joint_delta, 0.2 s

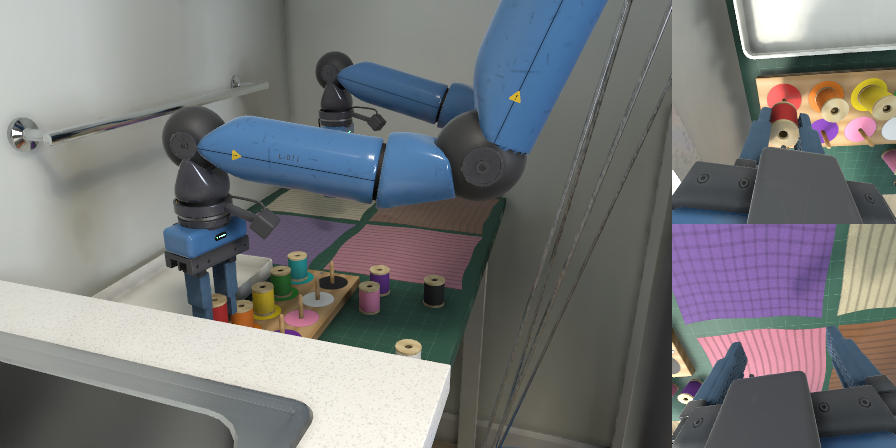R joints 1 9 98 0 -106 -1, 487 -226 112, 0 0 -100, 0 -100 0, 94. L joints 7 13 87 0 -99 -27, 516 268 84, 1 0 -100, -34 -94 0, 30. Torso joints 751. Base. Camera 180 846 437, 26 -90 -35, -96 -27 -3

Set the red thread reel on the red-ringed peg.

L500500490500510500497 B500500500
